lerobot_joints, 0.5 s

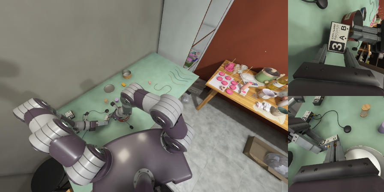R joints -38 35 57 77 146 38 21, 391 166 77, 30 66 -69, 83 -54 -16, 8. L joints 39 63 15 104 63 47 64, 345 233 50, 12 -73 -67, -29 -67 68, 54. Torso joints 876. Base. Camera 12 -16 842, 54 -15 -83, -26 -97 0
{"right_j1.pos": -38.0, "right_j2.pos": 35.2, "right_j3.pos": 56.8, "right_j4.pos": 77.2, "right_j5.pos": 146.1, "right_j6.pos": 37.6, "right_j7.pos": 20.7, "right_grip.pos": 8, "left_j1.pos": 38.8, "left_j2.pos": 62.8, "left_j3.pos": 15.3, "left_j4.pos": 104.1, "left_j5.pos": 62.8, "left_j6.pos": 46.7, "left_j7.pos": 63.7, "left_grip.pos": 58, "t1.pos": 875.8, "forward.pos": 0.0, "left.pos": 0.0, "turn_left.pos": 0.0}

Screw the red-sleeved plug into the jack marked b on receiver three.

{"right_j1.pos": -38.0, "right_j2.pos": 36.4, "right_j3.pos": 53.4, "right_j4.pos": 80.8, "right_j5.pos": 146.8, "right_j6.pos": 39.0, "right_j7.pos": 46.3, "right_grip.pos": 0, "left_j1.pos": 38.9, "left_j2.pos": 62.9, "left_j3.pos": 15.3, "left_j4.pos": 104.0, "left_j5.pos": 62.6, "left_j6.pos": 47.3, "left_j7.pos": 63.3, "left_grip.pos": 47, "t1.pos": 875.8, "forward.pos": 0.0, "left.pos": 0.0, "turn_left.pos": 0.0}
